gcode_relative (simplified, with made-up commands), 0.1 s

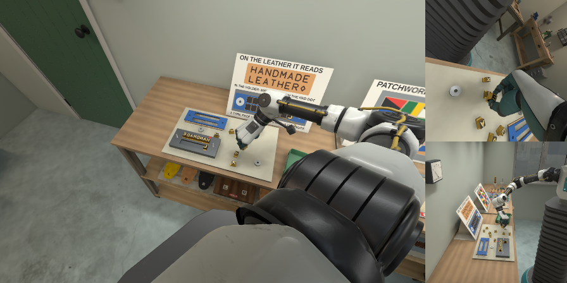R 307 -424 88, 19 -4 -98, -2 100 -4, 5, tips 16 32 124, 16 59 125, 7 45 63, -10 43 56, -22 42 51. Base. Head -38 55. Camera 47 -51 739, 45 -36 -82, -62 -78 0

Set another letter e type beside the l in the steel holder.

G91 G1 X4.8 Y0.1 Z0.2 A-0.3 B0.0 C-3.9 S0.0
M100 (thumb) 0.0 -1.1 0.1
M100 (index) 0.0 1.0 0.0
